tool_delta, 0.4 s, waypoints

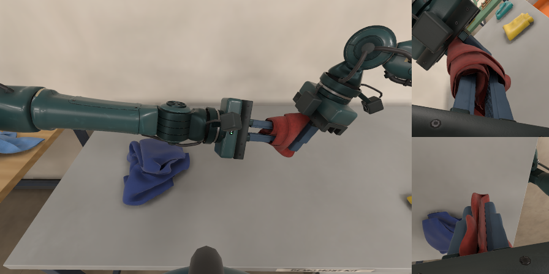R 194 299 323, -32 95 -4, 14 1 -99, 13. L 145 260 311, 97 22 12, -13 85 -51, 12. Base. Head 0 41. Camera 736, 0 66 75, 100 0 0

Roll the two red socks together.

R503500500500500500494 L500500499500500500499 B500500500
